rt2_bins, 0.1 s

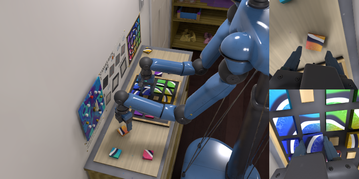R 524 -52 59, 0 -1 -100, -100 -9 0, 50. L 570 233 58, -1 0 -100, 84 -55 0, 67. Base. Camera 162 1114 1299, 25 -66 -71, -95 -30 -6

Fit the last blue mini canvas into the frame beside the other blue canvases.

0 129 132 128 129 127 123 134 131 132 128 128 128 128 72 128 128 128
